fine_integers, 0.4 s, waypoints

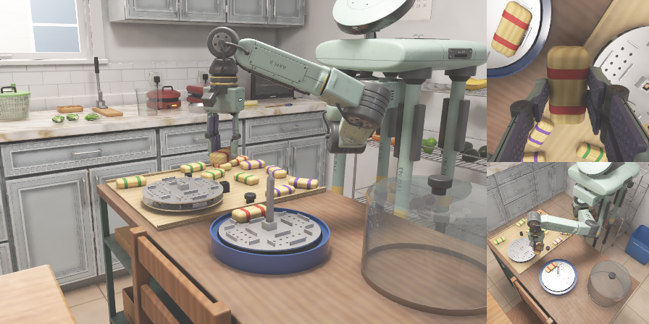R 723 80 180, 0 0 -100, 52 -85 1, 39. Base. Camera 1238 951 417, -53 -81 -26, -84 55 0
72312,8029,18028,30197,8495,38,3937,0,0,0

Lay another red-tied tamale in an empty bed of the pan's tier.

72059,22644,21728,31245,3543,-22,3455,0,1,0
